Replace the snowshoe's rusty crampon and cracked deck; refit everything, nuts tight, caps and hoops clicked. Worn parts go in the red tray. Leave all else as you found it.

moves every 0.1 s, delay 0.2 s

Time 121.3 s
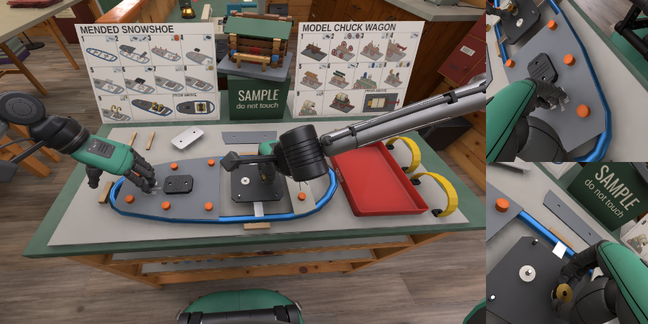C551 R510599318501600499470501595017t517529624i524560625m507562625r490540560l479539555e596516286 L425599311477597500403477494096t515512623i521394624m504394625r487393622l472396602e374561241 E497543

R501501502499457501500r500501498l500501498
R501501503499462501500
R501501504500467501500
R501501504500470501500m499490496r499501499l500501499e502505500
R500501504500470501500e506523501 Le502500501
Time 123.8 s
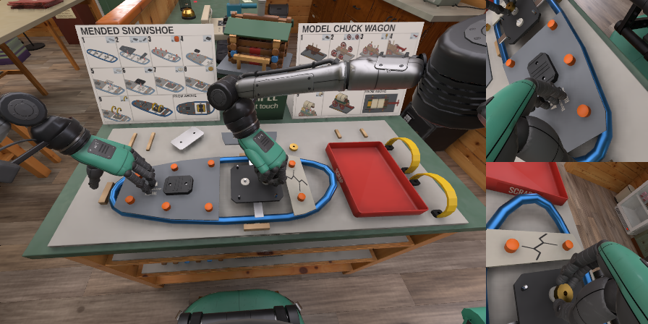C551 R511599319499600500580500440017t514530624i524560625m506564625r490542556l478542551e562527304 L425600311477597499403477494096t515512623i521394624m504393625r487393622l472396602e374562241 E497543

hold
Lm499497501
Ri499492497r500501499
R500494501500504500500t502516495i499493498m500491496
R501486502500510500500t502514496i499495499m500492497
R502484505500520500500t502513496
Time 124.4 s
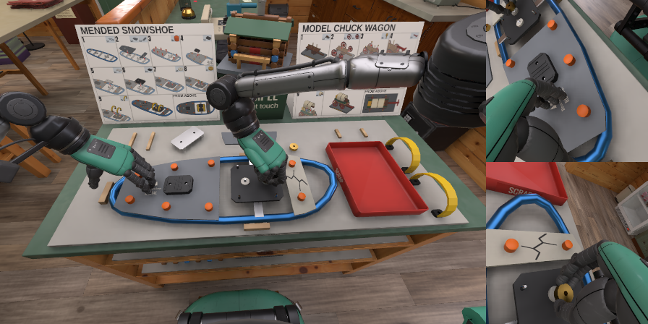C551 R511598319500600500579500438017t514530624i524560625m506564625r490543556l478542551e562526303 L425600311477597499403477494096t515512623i521394624m504393625r487393622l472396602e374562241 E497543

R503488509500530500500t501512497e510500498
R507493514499535500500t501511497i499495498m499492497e511501498
R509495518499537500500e514502497
R512498522500537500500i499496499m499493497e515503497
R513499525500537500500t502511497
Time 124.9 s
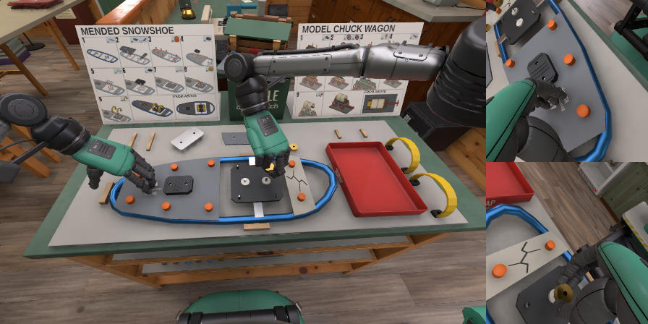C551 R514592324500600500539500408018t514529624i524560625m506564625r490543556l478542551e567526302 L425600311477597499403477494096t515512623i521394624m504393625r487393622l472396602e374562241 E497543

R516501529500537500500
R517502531500537500500t501510497 Lm499497501
R518504532500536500500m500494498e513505496
R518505533501536500500e512503496
R518507533501536500500e512505496
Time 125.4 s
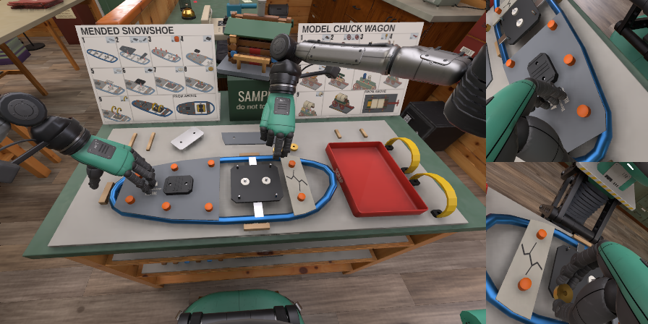C551 R522592338500600499474499404018t515529624i524561626m506563625r490543556l478542551e574530301 L425600311477597499403477494096t515512623i521394624m504394625r487393622l472396602e374562241 E497543

R518508533501537500500e512508497
R517509532501537500500e513506495
R517509531501537500500
R516510528501536500500 Lm499497500
R514511525500536500500
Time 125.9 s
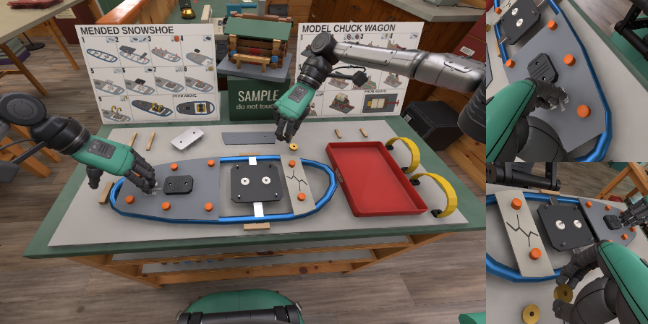C551 R531596354500600500420500440018t515529624i524561626m506564625r490543556l478542551e580533298 L425600311477597499403477494096t515512623i521394624m504394626r487393622l472396602e374562241 E497543

R511511522500537500500e520501489
R509511518501537500500e523498488
R506512513501534500500e523496486
R504513508501531500500
R501513504501522500500
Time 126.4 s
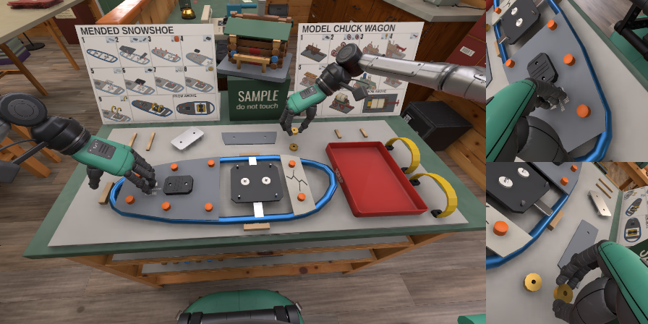C551 R537602364500600499400500501018t515529624i524561626m506564625r490543556l478542551e590534293 L425600311477597499403477494096t515512623i521394624m504394625r487393622l472396602e374562241 E497543

R499513501501510500500
R498513500 Lm500497501
R499512500
R499508501
hold
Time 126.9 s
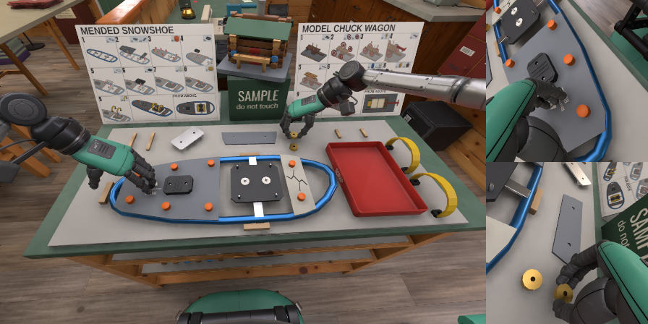C551 R538608365500600500402500520018t515529624i524561626m506564625r490543556l478542551e593535291 L425600311477597499403477494096t515512623i521394624m504393625r487393622l472396602e374562241 E497543

Lm499497502
hold
hold
hold
Rt501507498i500497499m500496498 L498499500
R500501501500499500500t500502500i500499500m500499500 L498490500
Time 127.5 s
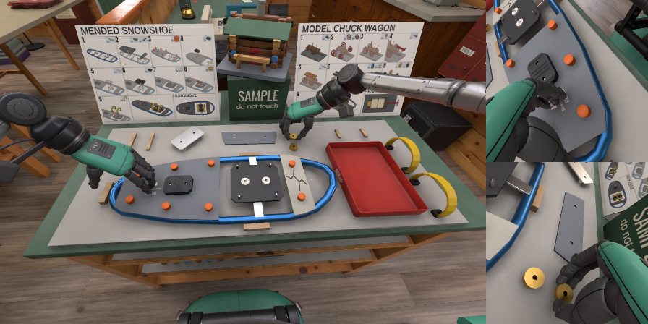C551 R538609365499600500402499520018t515529624i524561626m506564625r490543556l478542551e593535291 L425600311477597499403477494096t515512623i521394624m504394626r487393622l472396602e374562241 E497543

Rt500499500i500501500m500501500 L499481500m500498500
R500500500500499500500t500499500i500502500m500502500 L502475500m500502499
R500494499t500499500i500503500m500503500 L513475500m501503499
R500486500t500498500i500503500m500503500 L525479502
R500475501t500494500i500509500m500506500r500499502l500499501 L540488503
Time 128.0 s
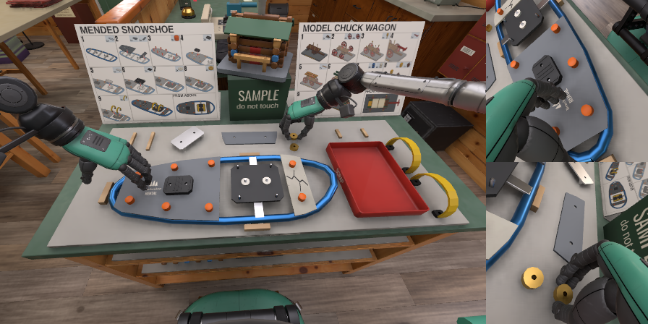C551 R538609365499600500402500519022t514527624i524562625m506565625r490543556l478542551e593535291 L425592311474597498404474494096t515512623i521394624m503392626r487393622l472396602e375561245 E497543

R501470500t500496500r500498506l501498505e503485498 L551497503
R500478500r500499504l500499503 L557503503
Rr500499503l501498505 L556504503
Rr500499505l500499504 L549503503
Rt501500500l501499504 L538502503
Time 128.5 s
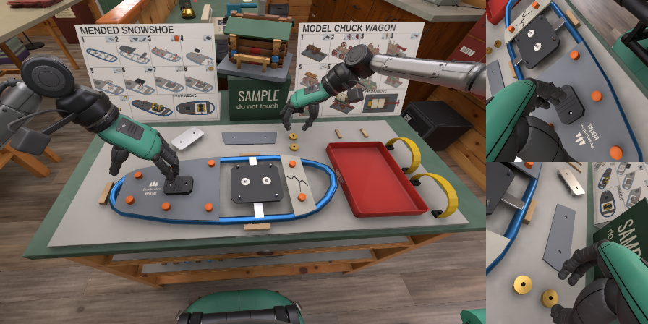C551 R538598365500600500402500519034t514522624i524571625m506571625r490541560l478540555e595530290 L448589312473596498404473494096t515512623i521394624m504394626r487393622l472396602e387569261 E497543

Rr500500504 L521501501
L507500500
Rm501500500l500500501 L500500499
hold
hold
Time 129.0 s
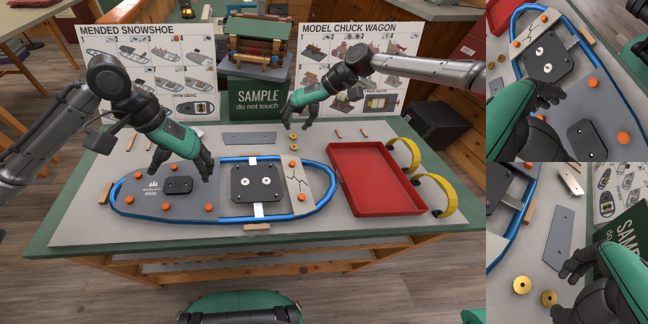C551 R538598365500600500402500519034t515522624i524571625m506571625r490540566l479539559e594530290 L461589313474596498404473494096t515512623i521394624m504394626r487393622l472396602e394571267 E497543

hold
R501500499
L500500500
hold
hold
Rt500499500i500502500m500499500
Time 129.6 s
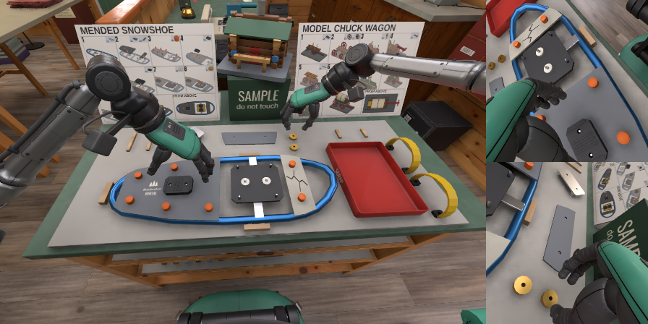C551 R538598365500600500402500519034t515522624i524571625m507571625r490540566l479539560e595530290 L461589313474596498404474494096t515512623i521394624m504394626r487393622l472396602e394571267 E497543

Rt500492502i499510502m499492496
Rt500480502i496522502m498476477
Rt500471500i494528499m499475462
Rt500474497i494523496m499485461
hold
Ri497505498m501499488
